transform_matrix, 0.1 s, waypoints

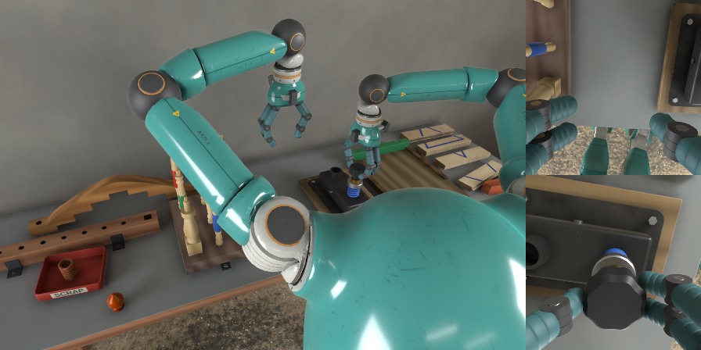R 454 -61 158, 0 0 -100, -90 -43 0, 38, tips 0 -28 145, 12 26 146, -12 27 146. L 432 157 293, 1 -1 -100, 24 -97 1, 54, tips 0 36 145, 12 -35 146, -12 -35 147. Base. Camera -301 308 742, 79 -10 -61, -13 -99 0
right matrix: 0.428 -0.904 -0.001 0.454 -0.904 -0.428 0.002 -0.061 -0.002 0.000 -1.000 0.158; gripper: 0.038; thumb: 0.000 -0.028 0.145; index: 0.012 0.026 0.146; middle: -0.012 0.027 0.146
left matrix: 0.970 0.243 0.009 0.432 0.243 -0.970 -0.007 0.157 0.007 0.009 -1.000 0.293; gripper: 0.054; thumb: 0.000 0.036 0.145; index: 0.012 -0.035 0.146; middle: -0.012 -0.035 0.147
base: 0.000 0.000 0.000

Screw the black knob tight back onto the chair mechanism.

right matrix: -0.028 -1.000 -0.006 0.453 -1.000 0.028 -0.004 -0.062 0.004 0.006 -1.000 0.158; gripper: 0.023; thumb: 0.000 -0.001 0.135; index: 0.012 0.004 0.139; middle: -0.012 0.005 0.139
left matrix: 0.973 0.232 0.009 0.432 0.232 -0.973 -0.005 0.158 0.007 0.007 -1.000 0.293; gripper: 0.055; thumb: 0.000 0.037 0.145; middle: -0.012 -0.036 0.147
base: -0.001 0.000 0.000
